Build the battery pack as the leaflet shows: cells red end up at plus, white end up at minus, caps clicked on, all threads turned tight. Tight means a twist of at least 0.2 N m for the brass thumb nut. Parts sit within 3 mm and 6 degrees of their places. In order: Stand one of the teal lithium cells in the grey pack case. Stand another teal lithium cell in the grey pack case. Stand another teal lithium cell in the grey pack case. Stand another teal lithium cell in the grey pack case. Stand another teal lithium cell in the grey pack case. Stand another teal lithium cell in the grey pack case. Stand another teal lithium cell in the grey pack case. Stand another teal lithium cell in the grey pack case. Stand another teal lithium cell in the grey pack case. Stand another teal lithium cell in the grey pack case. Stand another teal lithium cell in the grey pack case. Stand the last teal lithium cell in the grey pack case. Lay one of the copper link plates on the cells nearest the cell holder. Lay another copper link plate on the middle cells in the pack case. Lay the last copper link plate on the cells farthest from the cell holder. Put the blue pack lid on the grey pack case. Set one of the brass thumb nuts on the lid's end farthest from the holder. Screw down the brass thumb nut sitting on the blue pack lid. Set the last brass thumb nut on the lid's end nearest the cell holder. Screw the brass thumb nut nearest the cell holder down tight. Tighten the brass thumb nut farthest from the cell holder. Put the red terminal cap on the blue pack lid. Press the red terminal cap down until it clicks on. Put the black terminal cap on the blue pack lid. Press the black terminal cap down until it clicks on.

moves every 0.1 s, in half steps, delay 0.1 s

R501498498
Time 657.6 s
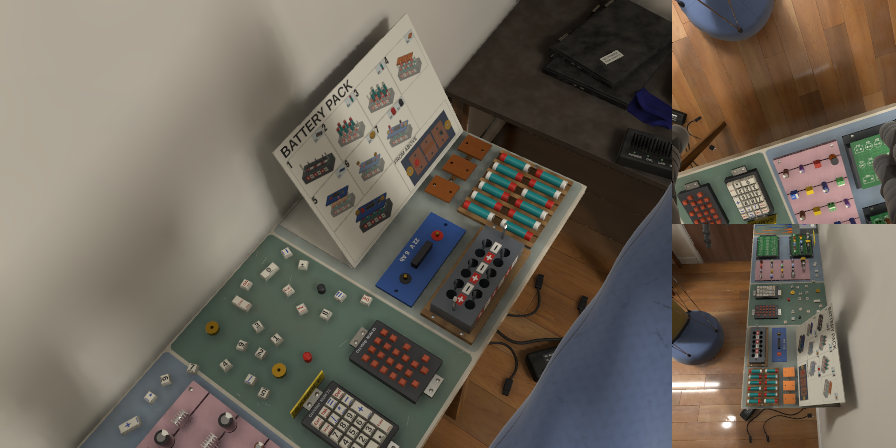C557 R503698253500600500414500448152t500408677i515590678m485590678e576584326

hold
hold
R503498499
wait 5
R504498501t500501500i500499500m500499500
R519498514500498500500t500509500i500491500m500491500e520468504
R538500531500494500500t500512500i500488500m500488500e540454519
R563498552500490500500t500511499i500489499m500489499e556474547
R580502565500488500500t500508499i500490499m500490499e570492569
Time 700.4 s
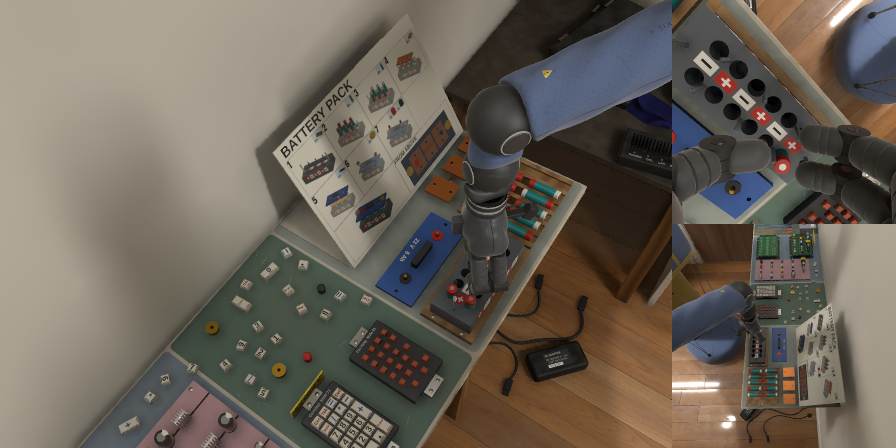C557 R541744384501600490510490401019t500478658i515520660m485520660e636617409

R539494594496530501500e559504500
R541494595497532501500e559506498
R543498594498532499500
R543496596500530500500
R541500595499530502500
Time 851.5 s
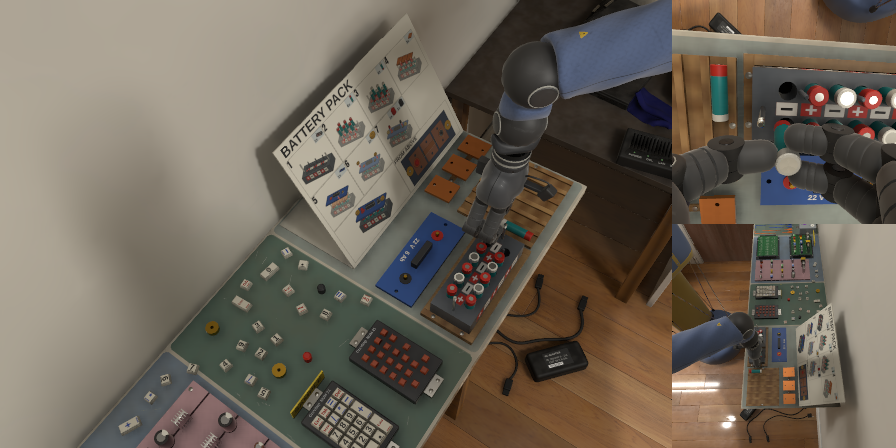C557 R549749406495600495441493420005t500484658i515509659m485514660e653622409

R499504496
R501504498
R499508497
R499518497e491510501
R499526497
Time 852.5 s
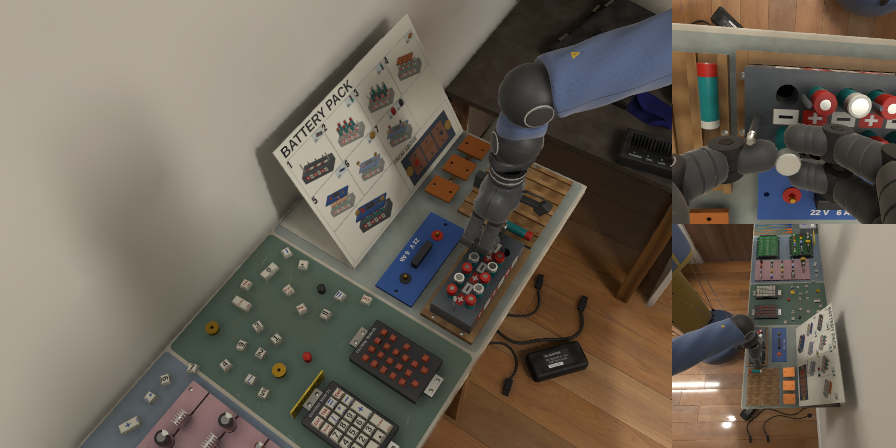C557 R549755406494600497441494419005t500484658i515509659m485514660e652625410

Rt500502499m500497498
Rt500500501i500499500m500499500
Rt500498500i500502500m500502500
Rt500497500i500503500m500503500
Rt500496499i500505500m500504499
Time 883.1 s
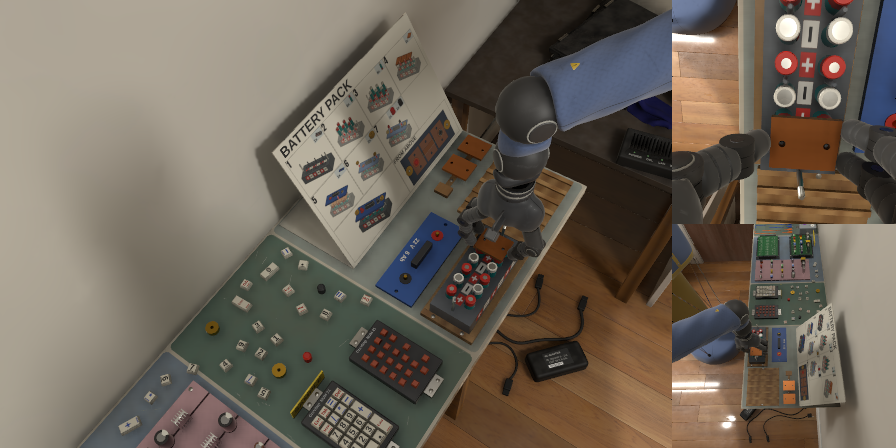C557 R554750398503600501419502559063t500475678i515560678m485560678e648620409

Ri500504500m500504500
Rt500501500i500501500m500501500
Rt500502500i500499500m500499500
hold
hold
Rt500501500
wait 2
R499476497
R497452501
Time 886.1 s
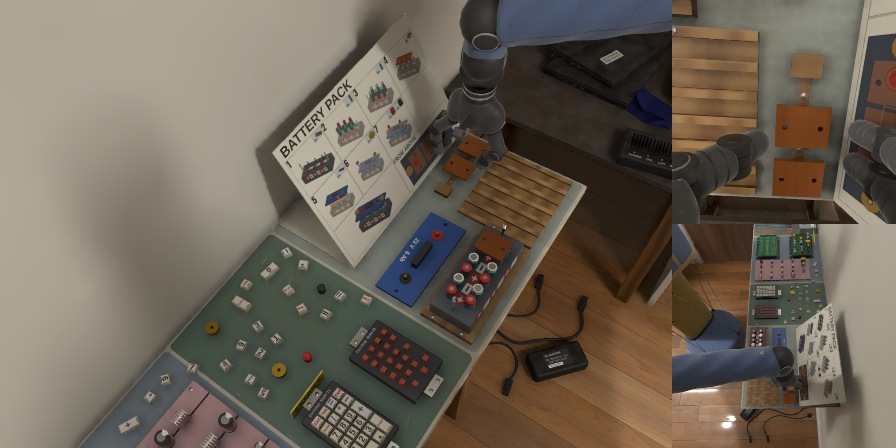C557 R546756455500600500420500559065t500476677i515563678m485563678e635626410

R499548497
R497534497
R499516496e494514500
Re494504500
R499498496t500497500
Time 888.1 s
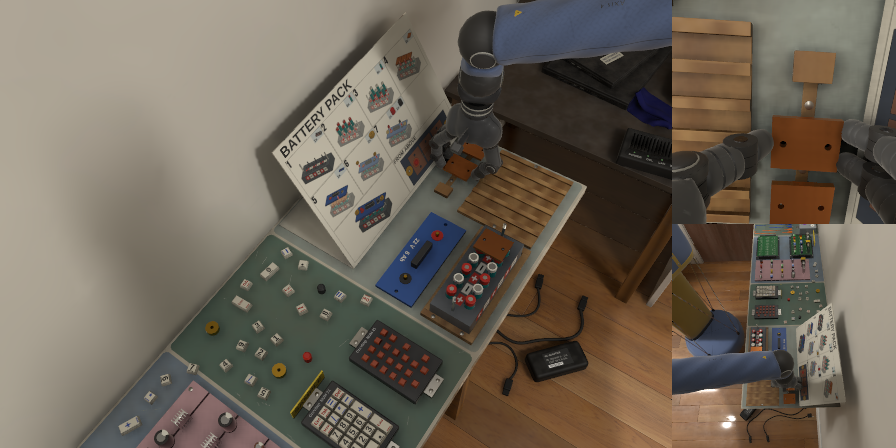C557 R546766455500600500420500559054t500479679i515556678m485556678e633631410

R502472494
R504444487
R512422462e532452498
R519418433
R510422409
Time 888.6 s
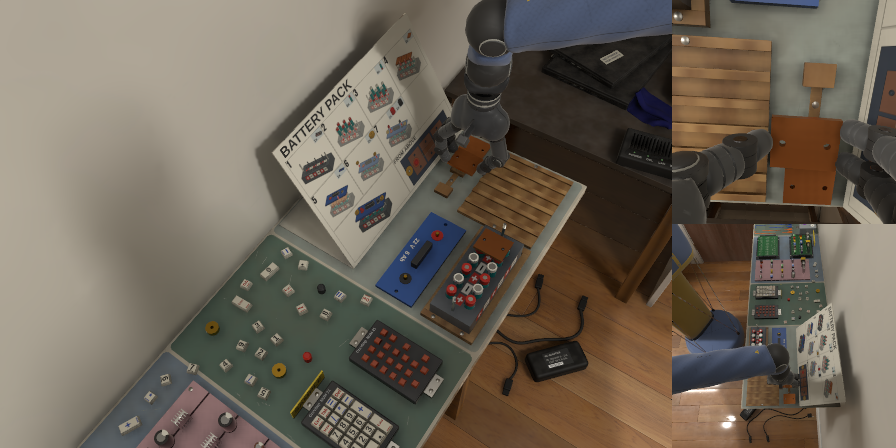C557 R549752447500600501420499559054t500479679i515555678m485556679e642621409

R501438393498500499500e531466495
R494462382e520476496
R491478377e513490498
R490490373e502504501
R492494374e497506501
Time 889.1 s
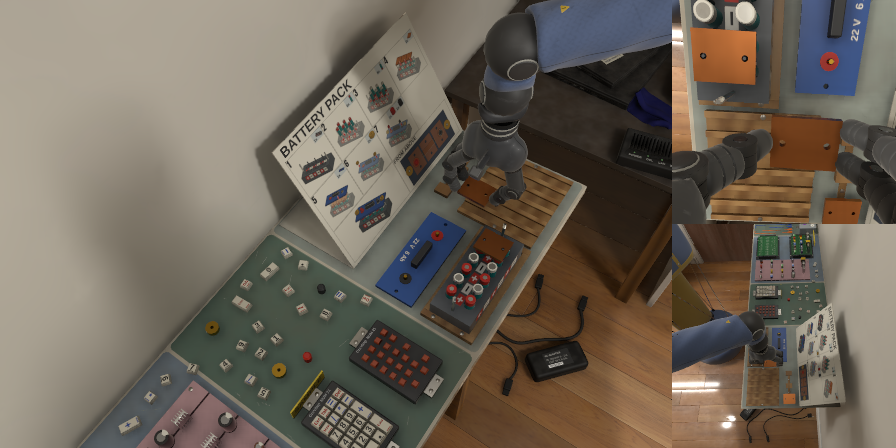C557 R548742416500600501419499559054t500479679i515555678m485556679e648615409

R493498376496500499500e491506501
R493498384e485506501
R493508403e482512503
R494520427e484520503
R497528457
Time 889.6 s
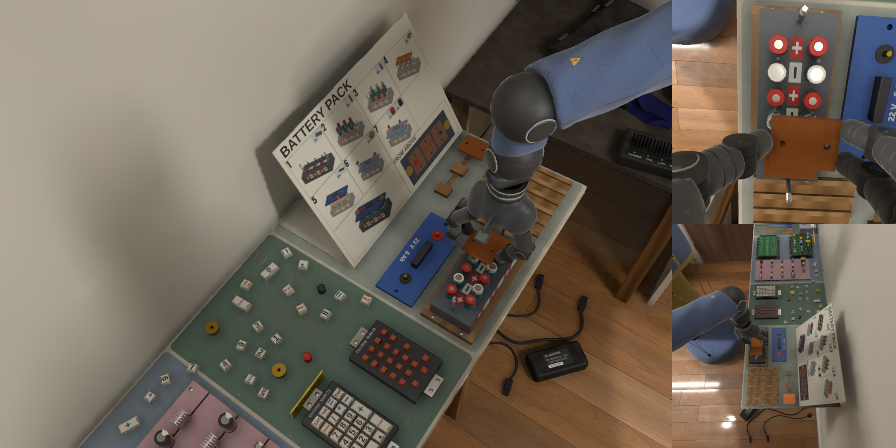C557 R547743390500600501419500559054t500479679i515555678m485556679e645615409

R499528485
R499516496
hold
hold
R494500500499500497500
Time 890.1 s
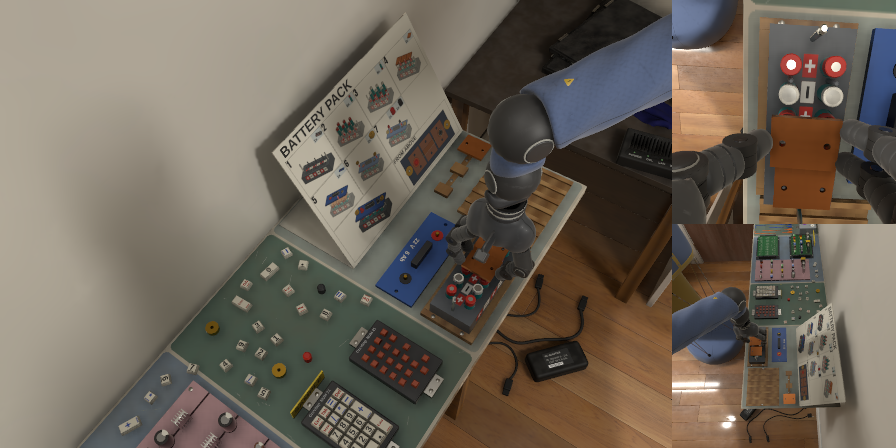C557 R547748386500600500419500559054t500479679i515555678m485556679e643619409

R491504501498500493500
R494504500
R498502499499500497500
R501502498
R501502498
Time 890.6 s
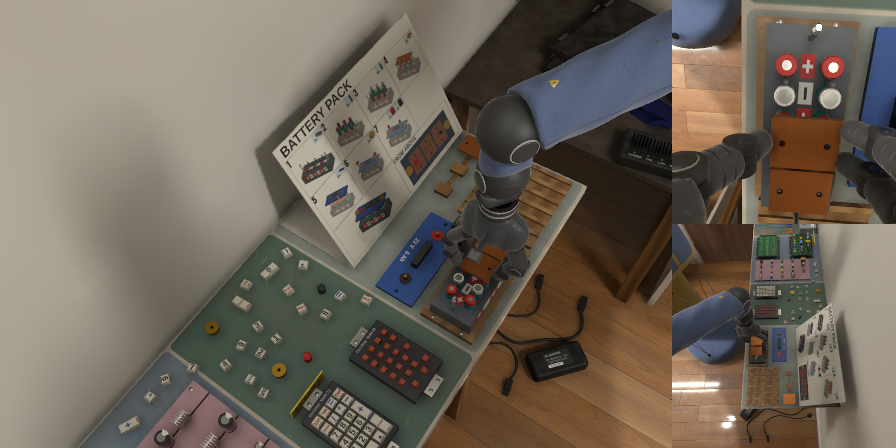C557 R546749387504600498419504559054t500479679i515555678m485556679e639620409

R499502497
R497502497
hold
R499498497
hold
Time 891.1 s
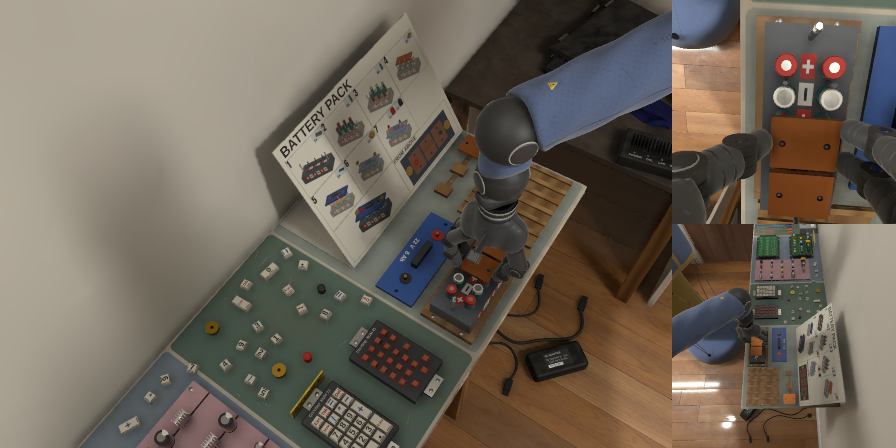C557 R546750387504600498419504559054t500479679i515555678m485556679e639621409

hold
Rt500497499i500508500m500508500
hold
Rt500497499i500508500m500508500
Rt500495499
Rt500497499i500500499m500500499
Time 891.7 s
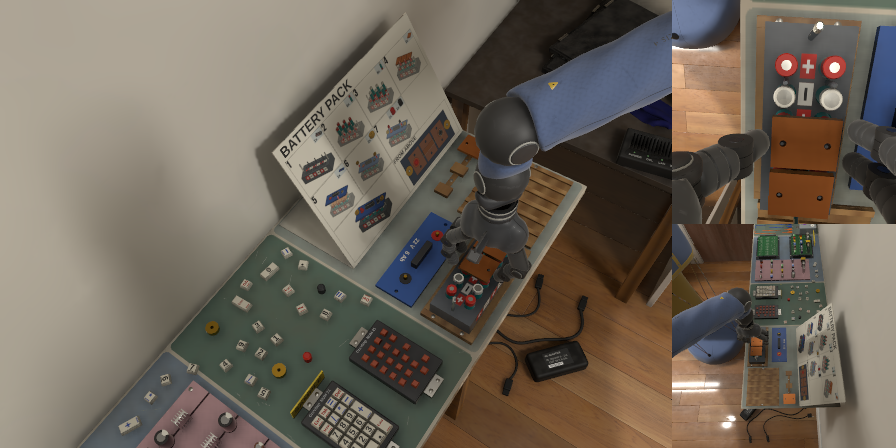C557 R546750387504600498419504559065t500476678i515563678m485564679e639621409

Rt500500499i500499499
Ri500499500
Rt500502500
hold
Rt500501500
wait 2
R501472498
R501448503e514466496
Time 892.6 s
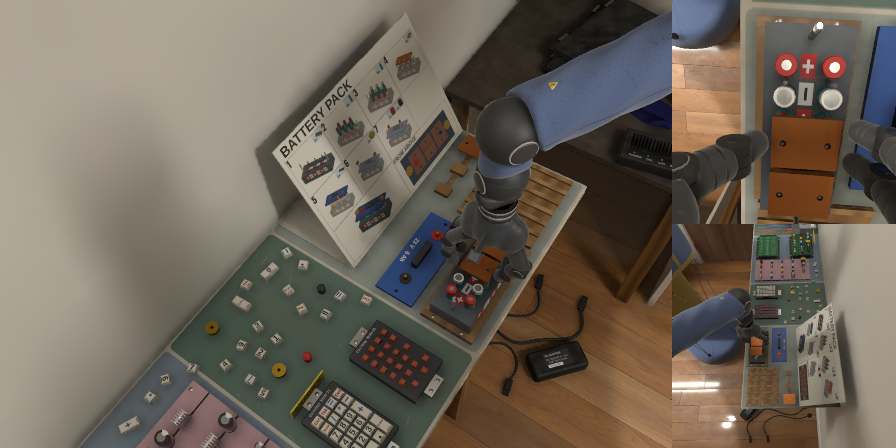C557 R546750387504600498419504559065t500475677i515563678m485563678e639621409

R502444526
R506454554502500501500
R509472585
R513484605e523494499
R516492614502500501500e523494499
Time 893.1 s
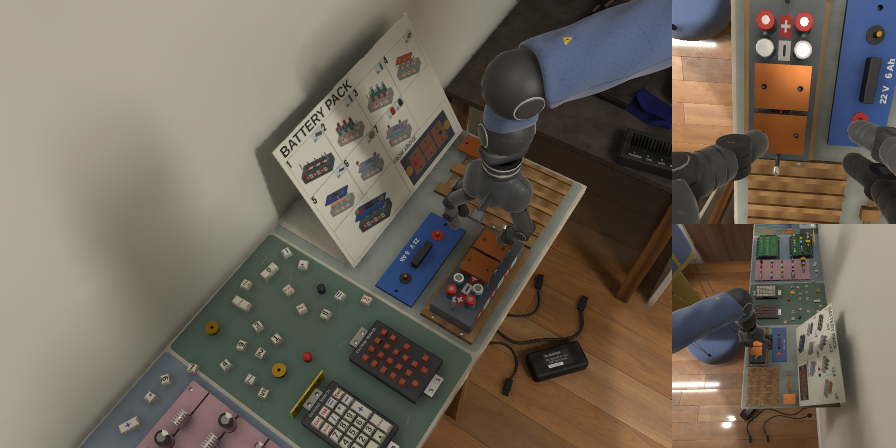C557 R548738405503600498419504559065t500475677i515563678m485563678e646613408

R515494618e519500500
R515496618501500503500e508506501
R513498616e502504501
R515506616504500501500
R513514616506500502500
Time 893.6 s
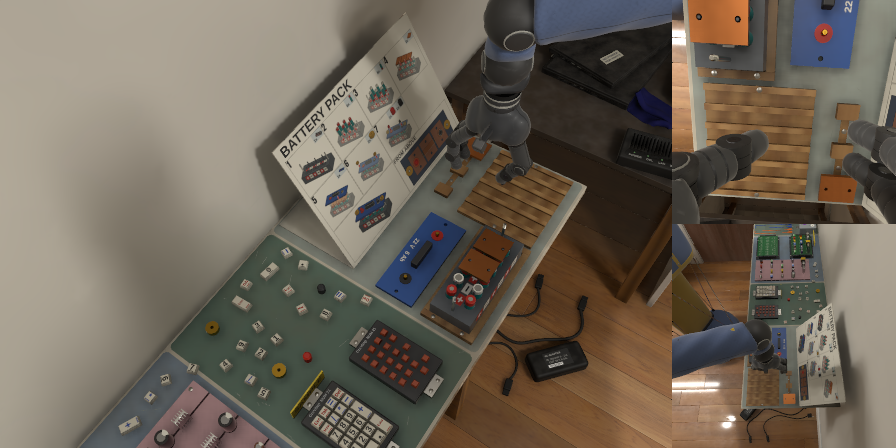C557 R552739438502600498419502559065t500475677i515563678m485563678e647613408

R513530611
R511544602504500501500e467538506
R511550585e463536505
R506548565504500501500
R503542537
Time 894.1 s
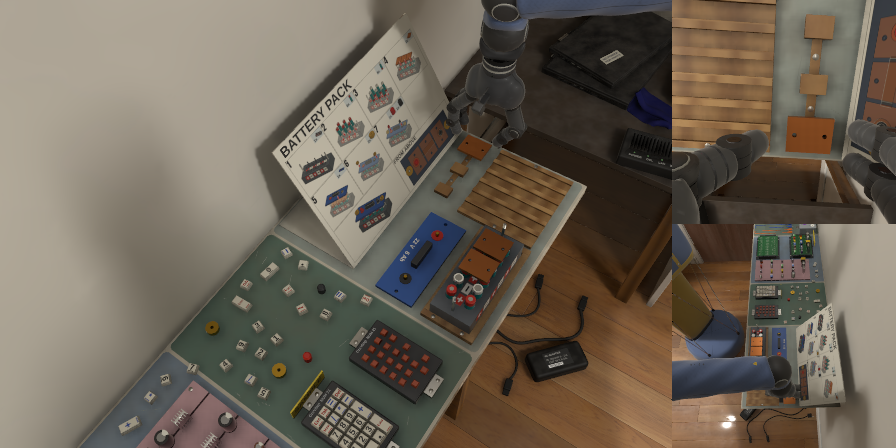C557 R555751465500600498420501559065t500475677i515563678m485563678e639622410

R501532517
R501516504
hold
hold
hold
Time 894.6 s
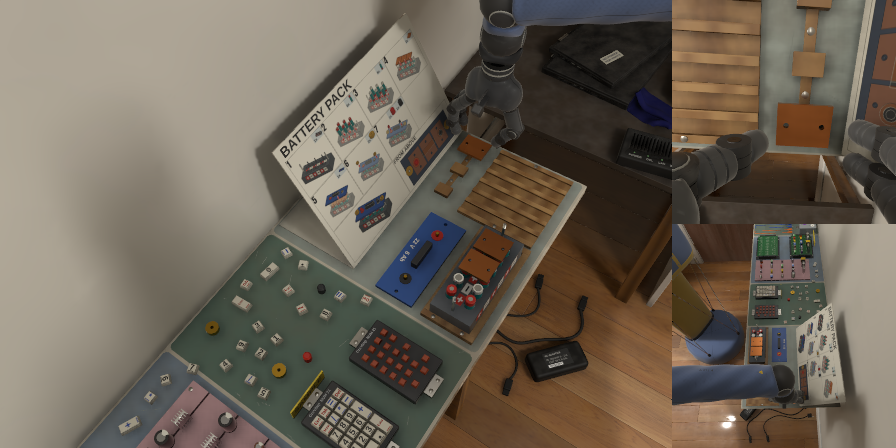C557 R556756468500600500420500559065t500475677i515563678m485563678e638625410

R495522496
R495546496
R497548495
R499534496502500501500
R499516496
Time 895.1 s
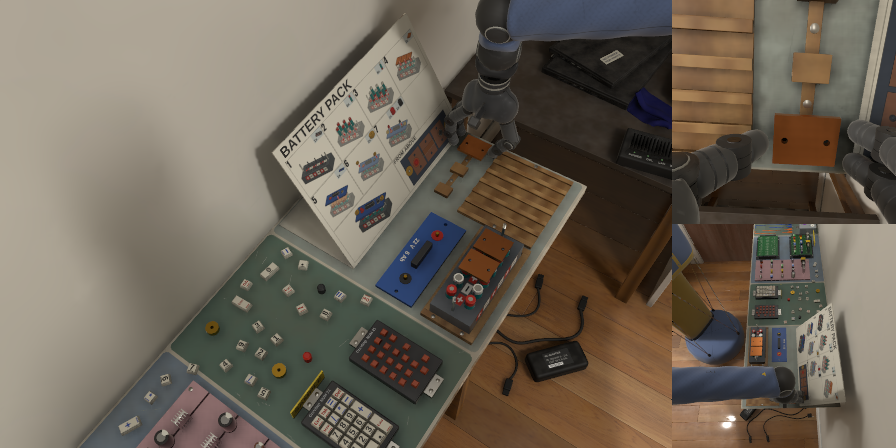C557 R555765467500600499420501559065t500475677i515563678m485563678e636631410

hold
hold
Rt500505500i500494500m500494500
Rt500504501
Rt500504501
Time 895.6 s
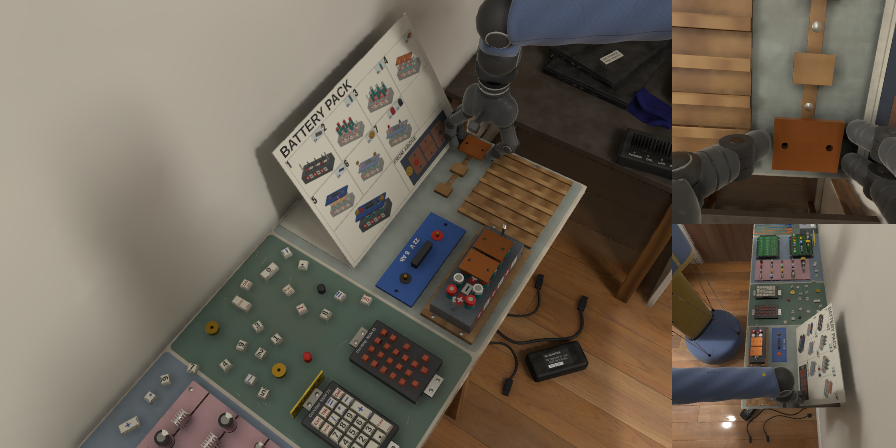C557 R555766467500600500420500559057t500480677i515559678m485559678e636632410

Ri500497500m500497500
Rt500502500i500496500m500496501
Rt500503500i500494500m500494501
Ri500493500m500493501
Ri500493500
Rm500495500
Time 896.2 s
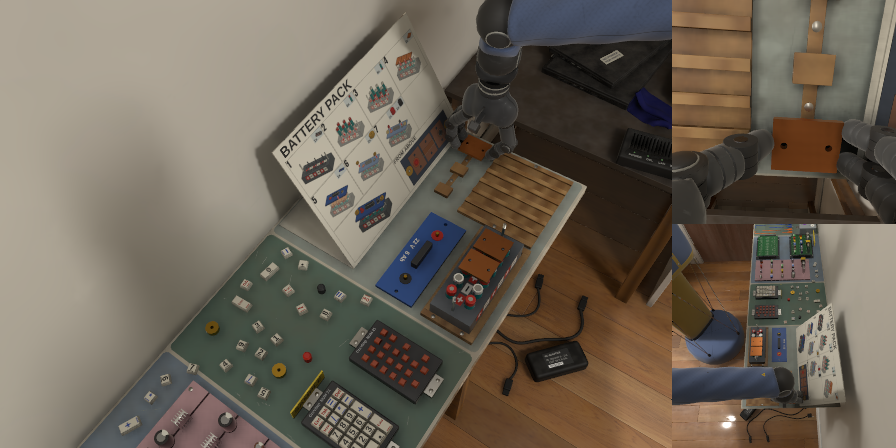C557 R555766467500600500420500559055t500480679i515556678m485556679e636632410

Rm500496499
hold
hold
R501472496e498486499
R504446489e509466499
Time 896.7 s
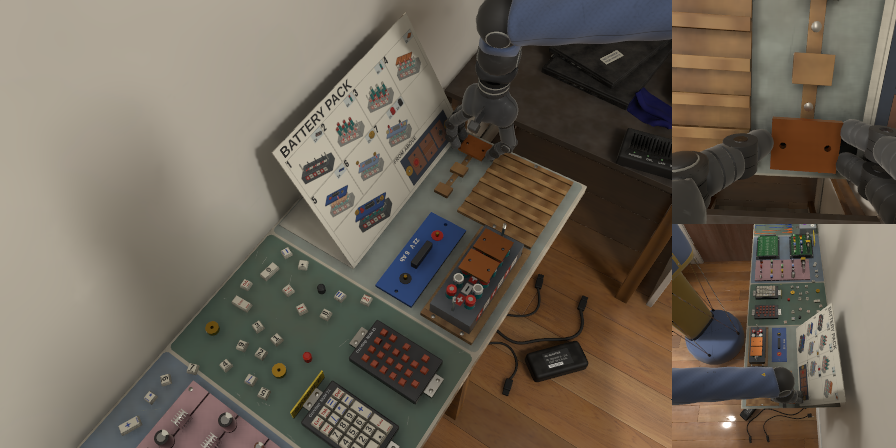C557 R555764467500600500420500559054t500479679i515556678m485556678e637630410

R510424463
R511418432
R501428410
R483444396498500499500e525470495
R471462386e509478497
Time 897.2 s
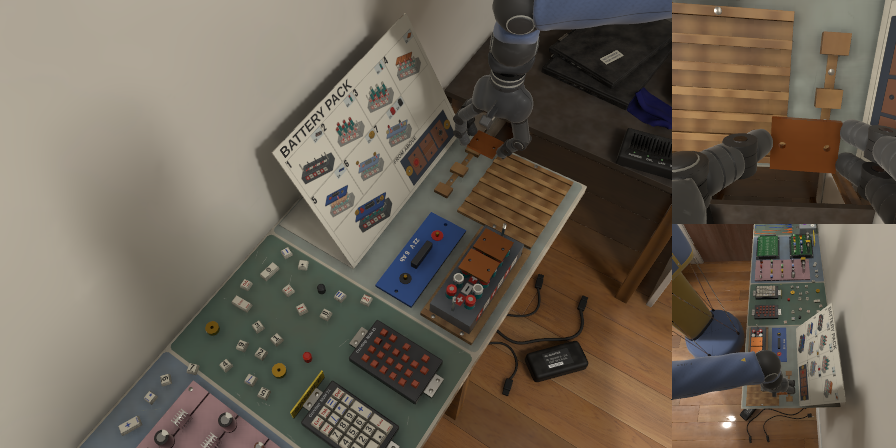C557 R556746448499600501419499559054t500479679i515555678m485556678e649618409

R468474383e501486498
R469484379e498494499
R471490380e489502501
R471494380e485504501
R469498379e474508502
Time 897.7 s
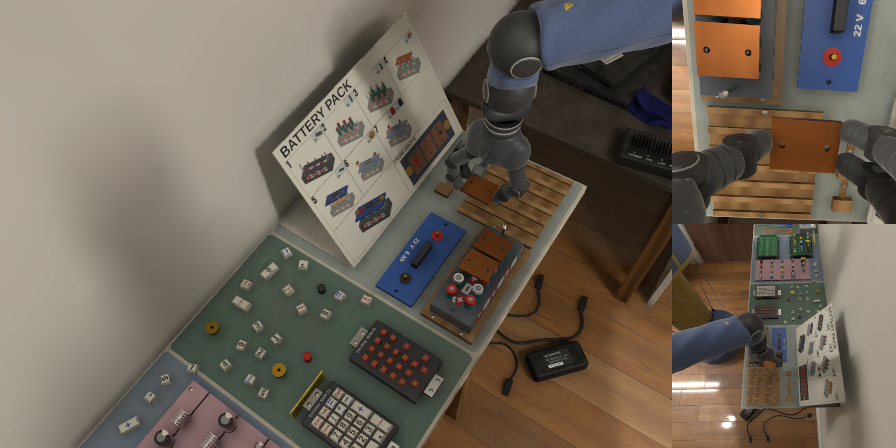C557 R549742417500600501419499559054t500479679i515555678m485556678e648615408

R469498379e468510502
R469496379e466506502
R471496381e464504501
R474498391e458510501
R478508411496500499500e460518502
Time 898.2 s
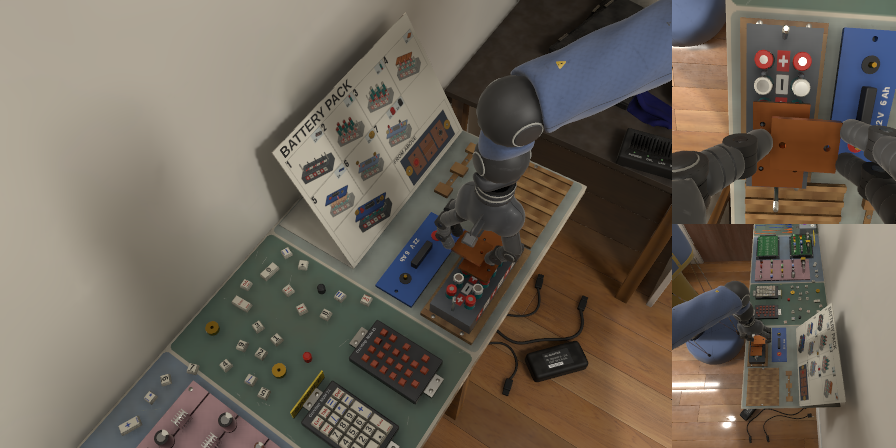C557 R541741385500600502419499559054t500479679i515555678m485556678e638615409

R483522434e468524502
R491530462e482528503
R497526484e495522503
R499516496
hold
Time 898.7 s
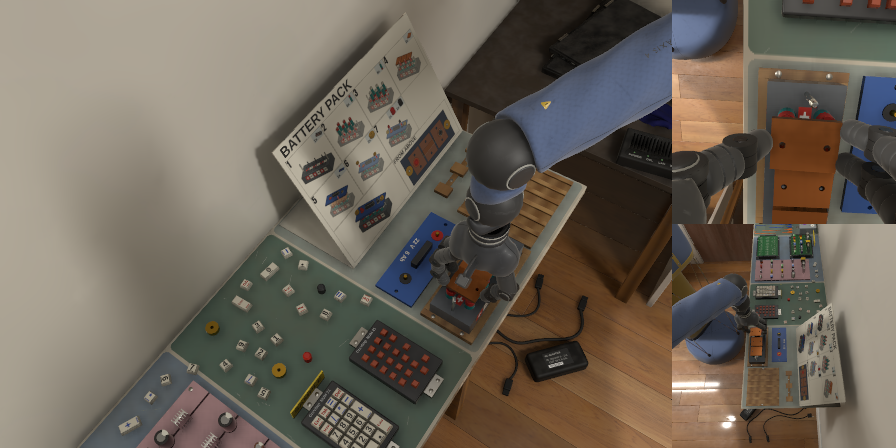C557 R539748376500600500419500559054t500479679i515555678m485556678e632620409

hold
R494498500497500497500
R491502503494502492500
hold
R496500499499500497500
